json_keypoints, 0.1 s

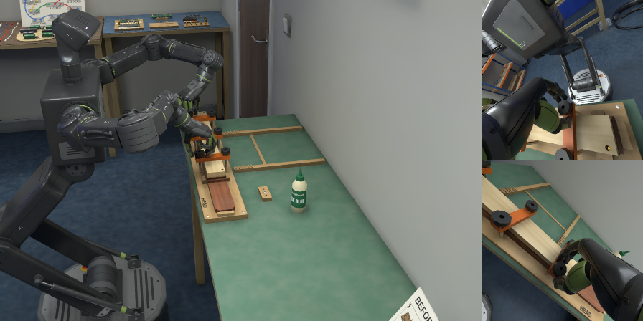R 406 -163 101, 0 0 -100, 99 15 0, 37, tips 15 20 124, 24 73 125, 6 72 125, -10 40 66, -21 39 60. L 408 158 101, 0 0 -100, 92 40 0, 37, tips 15 -21 124, 24 -73 126, 6 -73 125, -10 -40 66, -22 -39 59. Base. Camera 234 -1685 916, 17 86 -48, 98 -20 0
{"right": {"points": [405.8, -163.0, 221.1, 377.4, -167.2, 101.2, 433.8, -158.7, 101.1], "thumb": [14.6, 20.5, 123.9], "index": [24.1, 72.7, 125.4], "middle": [5.9, 72.4, 125.5], "ring": [-9.9, 40.1, 66.0], "little": [-21.4, 39.3, 59.7]}, "left": {"points": [408.0, 158.0, 221.0, 434.5, 169.6, 101.1, 382.2, 146.7, 100.9], "thumb": [14.8, -20.7, 124.2], "index": [24.0, -72.9, 125.6], "middle": [6.0, -72.7, 125.2], "ring": [-9.9, -40.1, 66.1], "little": [-21.6, -39.0, 59.1]}, "base": [0.0, 0.0, 0.000]}

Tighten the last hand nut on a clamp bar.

{"right": {"points": [405.5, -162.1, 221.3, 377.1, -166.4, 101.4, 433.6, -158.0, 101.3], "thumb": [14.8, 20.6, 123.9], "index": [24.1, 72.8, 125.3], "middle": [5.8, 72.8, 125.0], "ring": [-10.0, 39.8, 66.3], "little": [-21.2, 39.3, 59.8]}, "left": {"points": [406.7, 159.3, 221.2, 424.8, 181.7, 101.3, 390.3, 135.9, 101.2], "thumb": [14.2, -19.8, 124.7], "index": [24.0, -73.8, 125.6], "middle": [6.0, -72.0, 125.1], "ring": [-10.0, -40.0, 65.8], "little": [-21.4, -38.9, 59.1]}, "base": [-0.1, 0.1, 0.000]}
